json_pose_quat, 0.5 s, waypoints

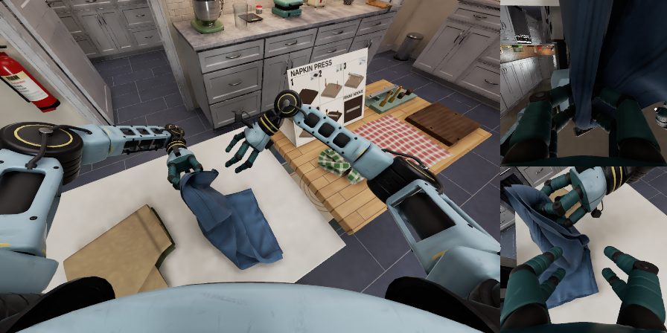R 449 52 211, -26 69 -68, 96 11 -26, 57, tips 19 -37 131, 19 36 131, -19 36 131, -19 -36 131. L 351 161 212, -87 -49 0, 49 -87 0, 0, tips 18 8 128, 19 -8 129, -19 -10 130, -19 6 128. Base. Head 0 54. Camera 127 1 621, 58 0 -81, 0 -100 0
{"right": {"position": [0.449, 0.052, 0.211], "rotation": [0.365, -0.648, -0.648, -0.164], "gripper": 0.057, "thumb": [0.019, -0.037, 0.131], "index": [0.019, 0.036, 0.131], "middle": [-0.019, 0.036, 0.131], "ring": [-0.019, -0.036, 0.131]}, "left": {"position": [0.351, 0.161, 0.212], "rotation": [0.178, 0.683, 0.178, -0.685], "gripper": 0.000, "thumb": [0.018, 0.008, 0.128], "index": [0.019, -0.008, 0.129], "middle": [-0.019, -0.010, 0.130], "ring": [-0.019, 0.006, 0.128]}, "base": [0.000, 0.000, 0.000], "head": [0.000, 0.949]}

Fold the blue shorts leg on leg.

{"right": {"position": [0.459, 0.062, 0.186], "rotation": [0.389, -0.549, -0.709, -0.209], "index": [0.019, 0.037, 0.131], "middle": [-0.019, 0.037, 0.131]}, "left": {"position": [0.350, 0.160, 0.211], "rotation": [0.179, 0.681, 0.181, -0.687], "thumb": [0.018, -0.010, 0.118], "index": [0.019, 0.021, 0.109], "middle": [-0.019, 0.022, 0.108], "ring": [-0.019, -0.021, 0.109]}, "head": [-0.002, 0.948]}
